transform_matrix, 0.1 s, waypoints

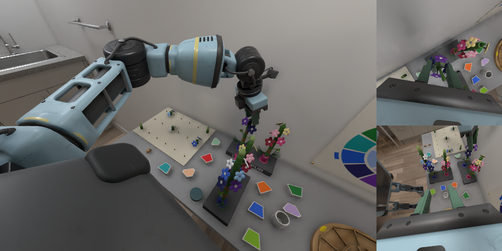R 463 -91 329, -8 67 -73, 99 12 0, 42. L 626 174 194, 30 -20 -93, -56 -83 0, 36. Base. Head 44 42. Camera 178 58 520, 53 52 -67, 70 -71 0
right matrix: -0.087 0.993 -0.085 0.463 0.730 0.121 0.673 -0.091 0.678 -0.003 -0.735 0.329; gripper: 0.042
left matrix: 0.768 -0.565 0.302 0.626 -0.527 -0.825 -0.202 0.174 0.364 -0.004 -0.931 0.194; gripper: 0.036
base: 0.000 0.000 0.000
head: 0.774 0.736

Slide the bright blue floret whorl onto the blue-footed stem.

right matrix: -0.081 0.993 -0.090 0.462 0.729 0.120 0.674 -0.090 0.680 -0.011 -0.733 0.329
left matrix: 0.768 -0.565 0.302 0.622 -0.528 -0.825 -0.202 0.178 0.364 -0.004 -0.932 0.204
base: 0.000 0.000 0.001
head: 0.770 0.735
